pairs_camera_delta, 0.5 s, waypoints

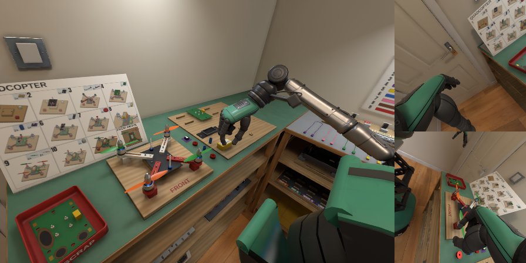R 101 31 506, -12 85 51, -97 2 -25, 9, tips 15 30 124, 15 64 125, 7 44 74, -10 40 66, -21 39 60. L -484 164 58, -11 84 53, 70 44 -56, 96, tips 15 12 123, 21 -106 124, 4 -106 125, -13 -107 122, -28 -104 102. Base. Head -46 26. Camera 1304, 10 -85 -52

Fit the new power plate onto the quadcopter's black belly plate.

R: position x=+52 y=-11 z=+21 rotation rx=-0.1 ry=+4.9 rz=+1.9 grip=+1 thumb thumb_x=+0 thumb_y=-1 thumb_z=+0 index index_x=+0 index_y=+0 index_z=+0 middle middle_x=+0 middle_y=+0 middle_z=+0 ring ring_x=+0 ring_y=+0 ring_z=-1 little little_x=+0 little_y=+0 little_z=+0 | L: position x=+0 y=+0 z=+0 | base forward=+0 left=+0 turn_left=+0.0 | head pan=+0.1 tilt=+0.0
